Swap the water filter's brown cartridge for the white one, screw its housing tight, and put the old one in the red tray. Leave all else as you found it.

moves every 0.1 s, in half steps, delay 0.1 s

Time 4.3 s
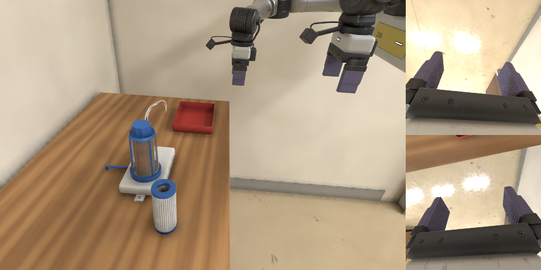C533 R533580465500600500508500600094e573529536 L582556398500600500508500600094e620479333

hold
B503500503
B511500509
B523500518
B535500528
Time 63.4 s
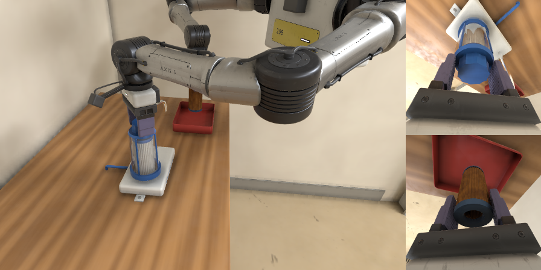C533 R497597485500600500462500593053e477535562 L465589394500600500440500580058e536541353

L500500500500384500500
L500498500500386500500
L500500500500392500460
L500500500500428500460
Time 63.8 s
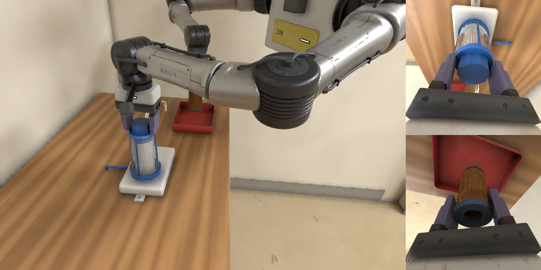C533 R497597485500600500462500593053e477535562 L465589394500600500400500509058e536544354

L500500500500468500460
hold
L500500500500508500460
L500500500500548500490e499486496
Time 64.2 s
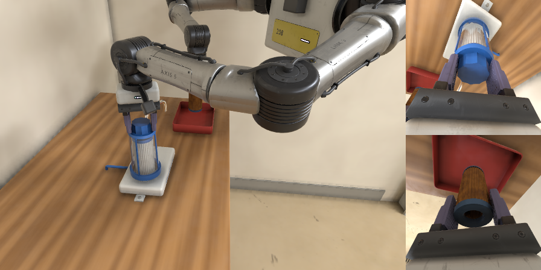C533 R497597485500600500462500593053e477535562 L465589394500600500403500476049e536546354

L500500500500590500490
L500500500500610500490
L500500500500614500500
L500500500500616500500e499486496
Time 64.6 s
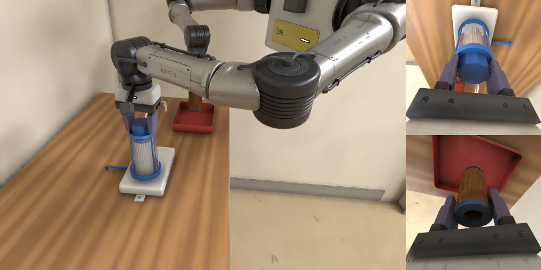C533 R497597485500600500462500593053e477535562 L465589394500600500404500529049e536543354

L500500500500616500500
L500500500500616500500
L500500500500616500500e498488498
L500500500502616500500
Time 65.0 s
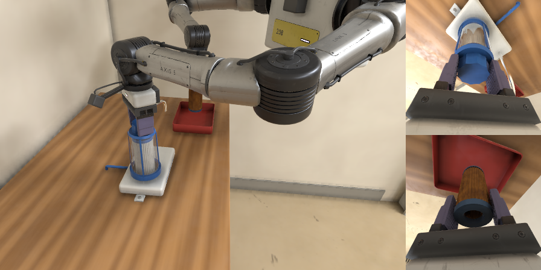C533 R497597485500600500462500593053e477535562 L465589394500600500457500590049e536541353

L500500500502616500500
L500500500502614500500e498488498
L500500500500614500500
L500500500500614500500
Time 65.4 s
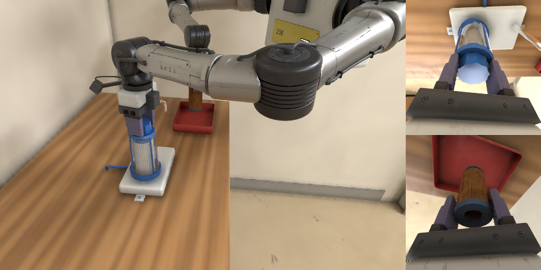C533 R497597485500600500462500593053e477535562 L465589394500600500539500592049e536539353

L500500500500616500500
L500500500500616498500e498488500
L500500500500616498500
L500500500500616498500
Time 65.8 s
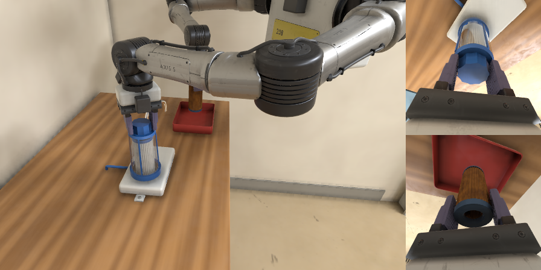C533 R497597485500600500462500593053e477535562 L465590394500600500594500533049e535537353

L500500500500616498500
L500500500500616498500e498490500
L500500500500616498500
L500500500500614498500
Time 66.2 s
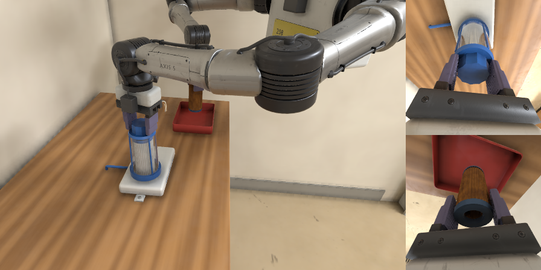C533 R497597485500600500462500593053e477535562 L465590394500600500588501452049e535535352

L500500500500614500500e498490500
L500500500500614500500
L500500500500610500510
L500500500500572500509
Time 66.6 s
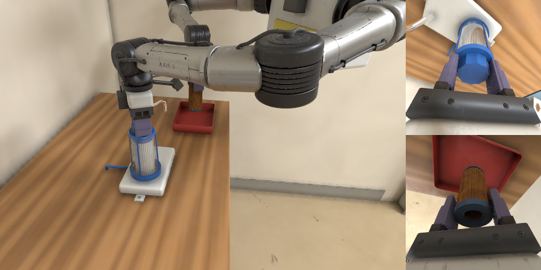C533 R497597485500600500462500593053e477535562 L465590394500600500523500403049e535534352

L500500500500530500500
hold
hold
hold
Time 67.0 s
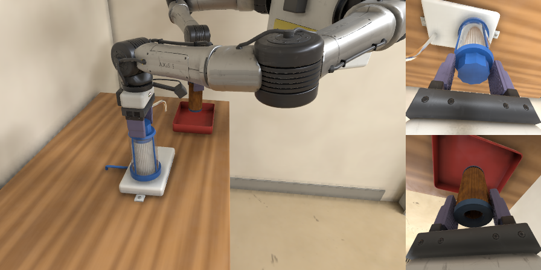C533 R497597485500600500462500593053e477535562 L465590394500600500490500400058e535534353

hold
L500500500498454500500
L500500500498408500500e500500500
L500500500500386500500
L500500500500384500500
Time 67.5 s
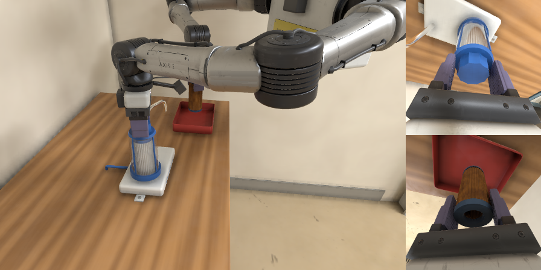C533 R497597485500600500462500593053e477535562 L465590394500600500522500403058e535534353

L500500500500384500500e502504500
L500500500500386500500
L498500500500386500500
L500502500500384500500
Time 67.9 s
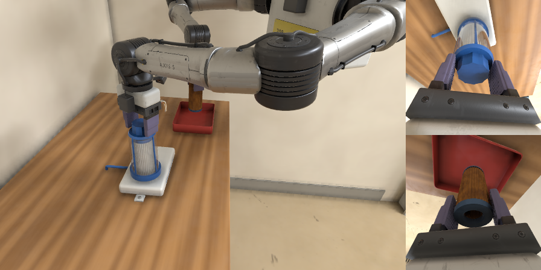C533 R497597485500600500462500593053e477535562 L465590394500600500587500451058e535535353

L500500500500384500500e500502500
L500500500500386500500
L500500500500384500500
L500500500500384500500
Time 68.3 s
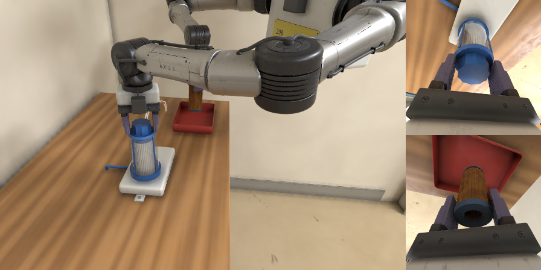C533 R497597485500600500462500593053e477535562 L465590394500600500595500532058e535536353

L500500500500384500500
L500500500500386500500e498504502
L500500500500384500500
L500500500500384500500
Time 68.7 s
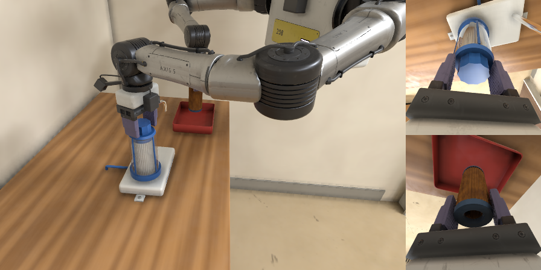C533 R497597485500600500462500593053e477535562 L465590394500600500539500592058e536539353

L500500500500386500500
L500500502500386500500e500508502
L500500500500384500500
L500500500500384500500
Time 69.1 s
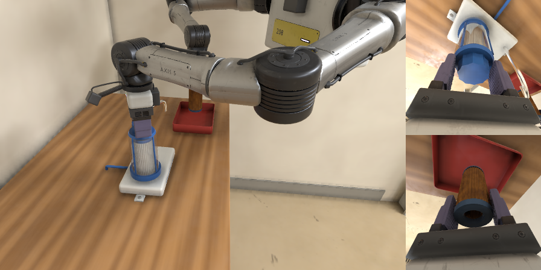C533 R497597485500600500462500593053e477535562 L465590394500600500458500591058e536541353

L500500500500384500500
L500500500500384500500e500510502
L500500500500384500500
L500500500500392500460
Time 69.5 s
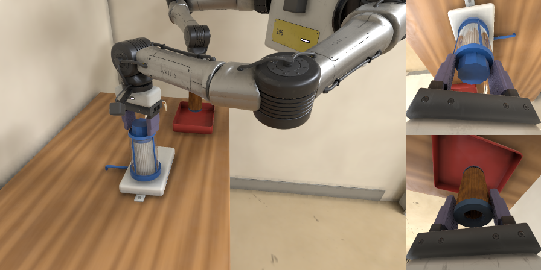C533 R497597485500600500462500593053e477535562 L465590394500600500404500529058e536544354

L500500500500428500460
L500500500500468500460
L500500500500492500460
L500500500500508500490
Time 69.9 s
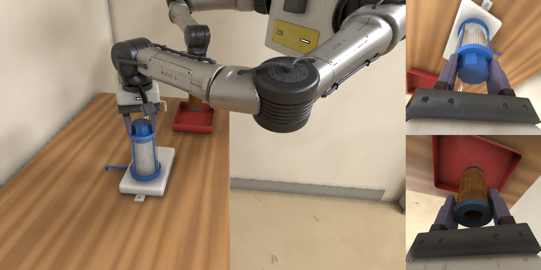C533 R497597485500600500462500593053e477535562 L465590394500600500403500477050e536546354

L500500500500548500490e498488498
L500500500500590500490
L500500500500612500500
L500500500500616500500
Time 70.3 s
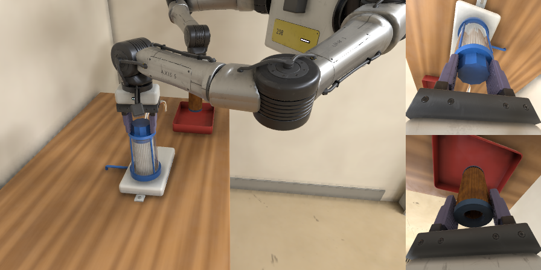C533 R497597485500600500462500593053e477535562 L465590394500600500400500508049e536544354

L500500500500614500500e497482496
L500500500500614500500
L500500500500616500500
L500500500500616500500
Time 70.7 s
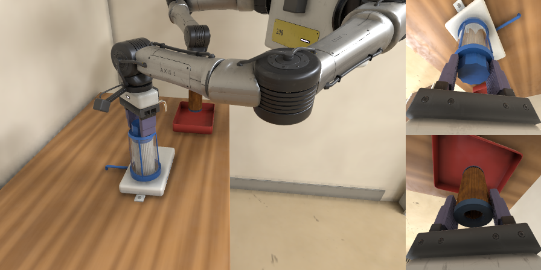C533 R497597485500600500462500593053e477535562 L465590394500600500439500579049e536541353

L500500500500616500500
L500500500500616500500e498486498
L500500500500616500500
L500500500500616500500
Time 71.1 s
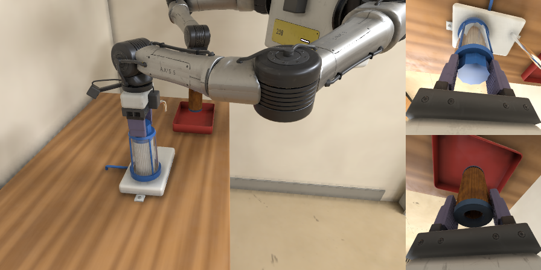C533 R497597485500600500462500593053e477535562 L465590394500600500519500598049e536539353

L500500500500614500500
L500500500500614500500e500490498
L500500500500616500500
L500500500500616500500
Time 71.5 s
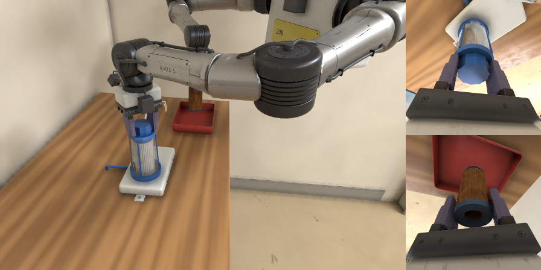C533 R497597485500600500462500593053e477535562 L465590394500600500585500552049e535538353

L500500500500616500500e496488501
L500500500500614500500
L500500500500614500500
L500500500500616500500
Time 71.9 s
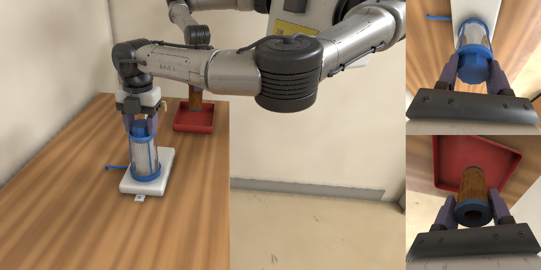C533 R497597485500600500462500593053e477535562 L465590394500600500598500481049e535536353

L500500500500616500500e498492500
L500500500500616500500
L500500500500616500500
L500500500500608500510
